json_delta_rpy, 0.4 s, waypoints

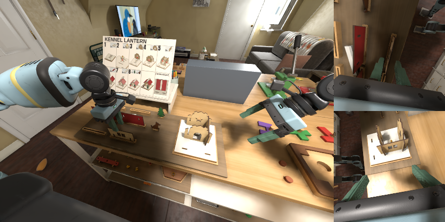R 538 -192 957, 0 57 -82, 100 0 0, 110. L 450 294 915, 0 0 -100, -100 0 0, 28. Base. Head 15 42. Camera 212 22 1264, 72 19 -67, 26 -97 0

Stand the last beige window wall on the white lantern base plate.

{"right": {"position": {"x": 0.1, "y": -0.4, "z": 0.0}}, "left": {"position": {"x": -2.4, "y": 1.2, "z": -47.7}, "rotation": {"roll": 0.0, "pitch": 0.0, "yaw": 0.3}}, "base": {"forward": 0.0, "left": 0.2, "turn_left": 0.0}}
